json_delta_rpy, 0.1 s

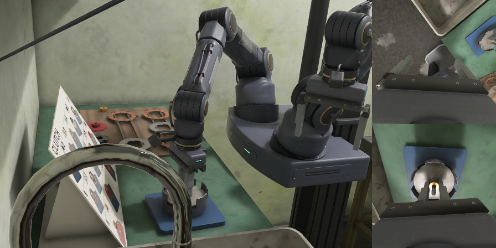R 425 232 68, 0 0 -100, 20 -98 0, 23. L 178 422 280, 0 0 -100, 71 -70 0, 110. Base. Camera 708 1115 611, -28 -89 -37, -96 28 6

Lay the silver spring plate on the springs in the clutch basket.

{"right": {"position": {"x": 0.3, "y": 0.1, "z": -1.0}, "grip": 0.31}}
